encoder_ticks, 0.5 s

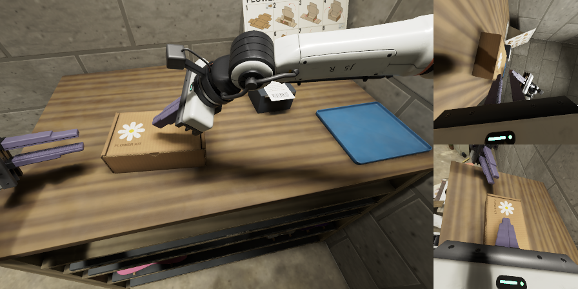R joints 101 25 -102 106 -98 35 1, 483 109 951, 29 68 -68, 95 -15 26, 0. L joints -11 78 -4 96 164 -59 7, 444 290 940, 38 -92 -15, 33 -2 94, 22. Torso joints 299. Base. Head -3 50. Camera 146 -4 1263, 64 -3 -77, -5 -100 0
3193,2332,891,3253,928,2443,2059,0,1927,2932,1999,3145,3914,1373,2126,22,299,0,0,2048,2013,2617

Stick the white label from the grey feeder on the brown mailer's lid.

3225,2528,849,3419,650,2439,2090,24,1993,2953,1990,3174,3839,1387,2205,25,297,0,0,2048,2015,2617
